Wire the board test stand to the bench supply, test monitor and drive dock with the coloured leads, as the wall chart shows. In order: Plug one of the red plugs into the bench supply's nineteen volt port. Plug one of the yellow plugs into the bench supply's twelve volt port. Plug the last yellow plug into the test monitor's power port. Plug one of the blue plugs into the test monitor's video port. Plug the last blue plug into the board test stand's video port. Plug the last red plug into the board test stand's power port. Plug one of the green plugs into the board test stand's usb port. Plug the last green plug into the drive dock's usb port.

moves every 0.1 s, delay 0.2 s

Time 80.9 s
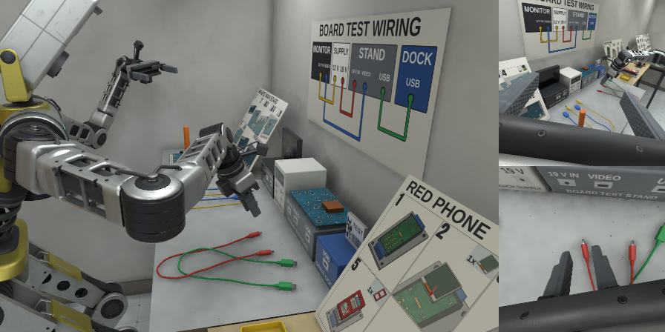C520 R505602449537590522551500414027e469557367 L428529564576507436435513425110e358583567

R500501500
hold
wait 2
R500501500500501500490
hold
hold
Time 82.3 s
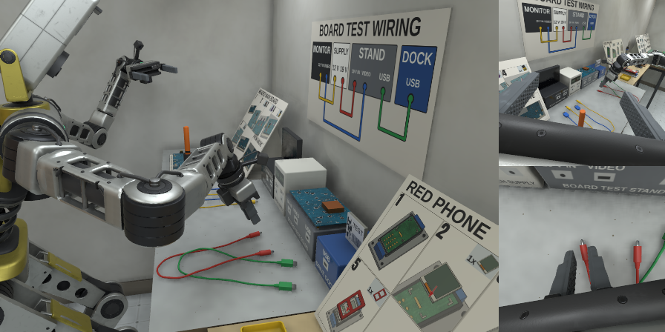C520 R505608449537590521550500414017e469559367 L428529564576507436435513425110e358583567

R500511500
R500511500
R500511500
R500510500
R500507500
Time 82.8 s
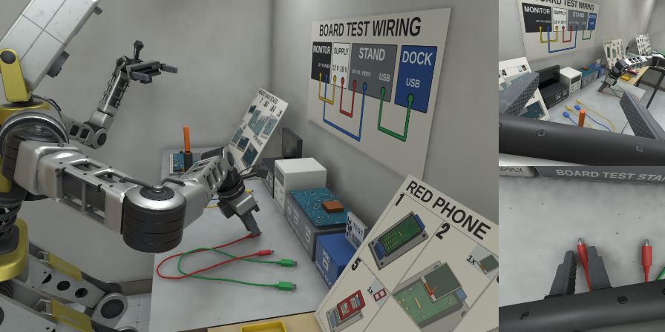C520 R505615449537590522550500414017e468561367 L428529564576507436435513425110e358583567

hold
hold
R500499500500499500483
hold
hold
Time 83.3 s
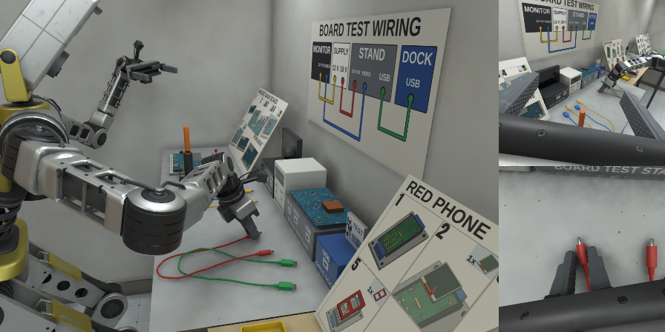C520 R505617449537590522550500414017e468563367 L428529564576507436435513425110e358583567

R500500500
hold
hold
R500489500500501500500e501493499
R500476501
R501466506500501500500
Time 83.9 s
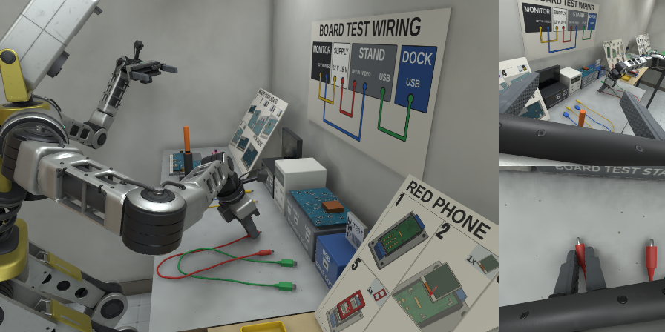C520 R505617449537590522551500414011e468562367 L428529564576507436435513425110e358583567

R503465513500503500500
R506475528500508500500
R509486541500513500500
R511495548500515500500
R511499548500515499500
